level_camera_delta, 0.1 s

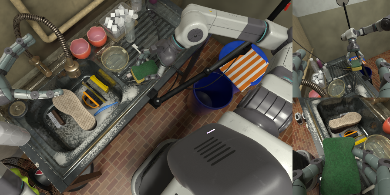R 11 657 326, -63 74 -23, -42 -7 91, 44, tips 0 -32 146, 12 28 147, -12 29 147. L -248 440 223, 85 7 52, 48 31 -82, 126, tips 0 75 145, 12 -74 147, -12 -74 147. Camera 1550, 3 95 31, 100 -3 0

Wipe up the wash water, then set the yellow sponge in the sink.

R500499497499499501485t500505499i500496499m500496499 L500500500500500500500
